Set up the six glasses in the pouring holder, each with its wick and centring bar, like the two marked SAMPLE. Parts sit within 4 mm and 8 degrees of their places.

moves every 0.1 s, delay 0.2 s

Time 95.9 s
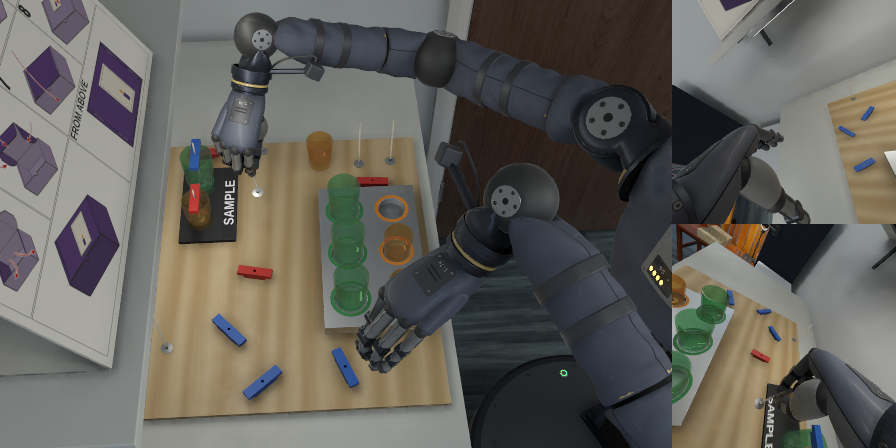C554 R473745460499600500472500404000t515538624i516553626m506544573r490540565l479539558e551718502 L528700361500600500589500546096t515512623i521394624m504394625r487393622l472396602e592673307

R546486483500496499500
R547491482500496499500
R548493481500496499500e534446520
R548496481500497499500e532448513
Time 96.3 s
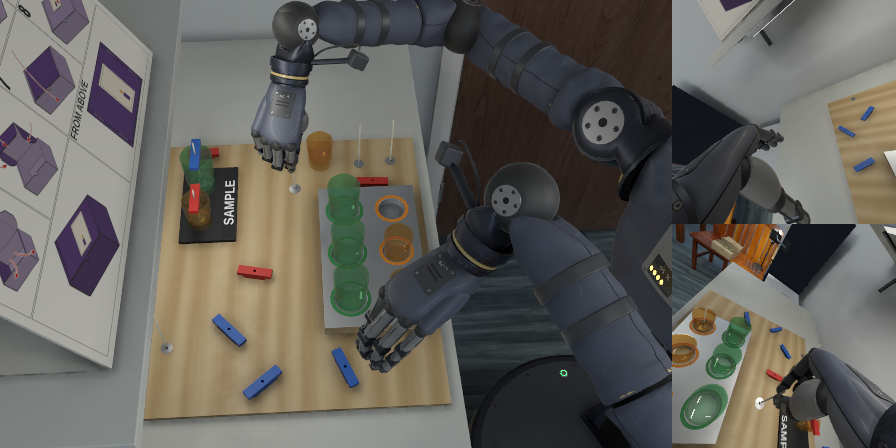C554 R492737453500600501477501403000t515538624i516553626m506544573r490540565l479539558e564704514 L528700362500600500589500546096t515512623i521394624m504394625r487393622l472396602e592673307

R548497482500497499500e531458509
R548500483499496500500
R547503483499496500500
R542508485500497499500
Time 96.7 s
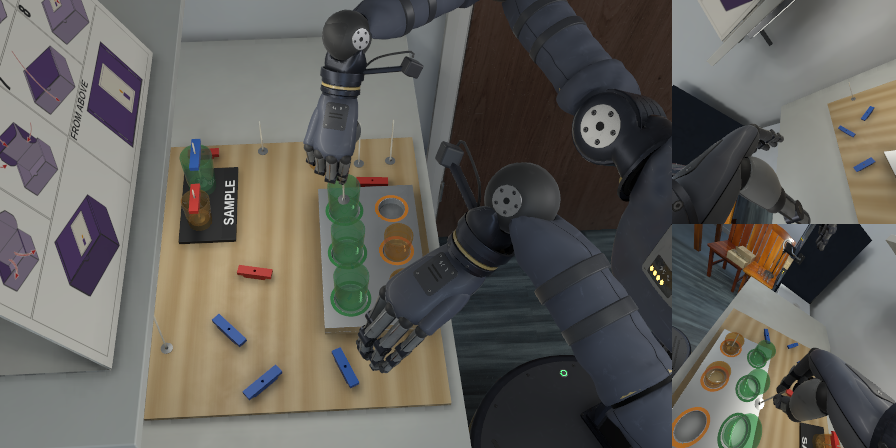C554 R513736446500600503482503402000t515538624i516553626m506544573r490540565l479539558e578685518 L528699361500600500589500546096t515512623i521394624m504394625r487393622l472396602e592673307

R536513487500498499500
R523516491500498500500
R510515496
R503509499
